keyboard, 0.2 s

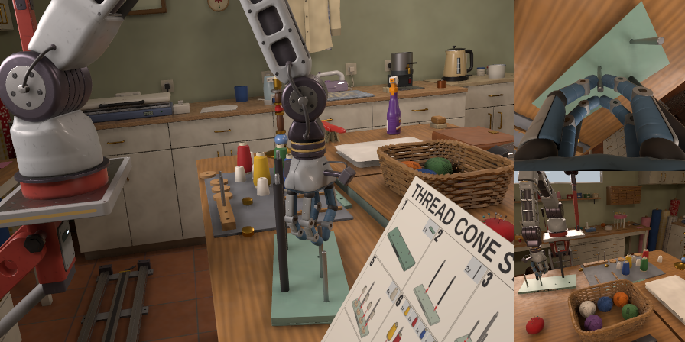R 76 357 813, 0 100 0, -66 0 -76, 3, tips 18 -8 146, 18 11 146, -18 6 146, -18 -6 146. Base. Camera 458, -2 27 96, 100 8 0

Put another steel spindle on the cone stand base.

> f2 x3 index 0 -1 -1
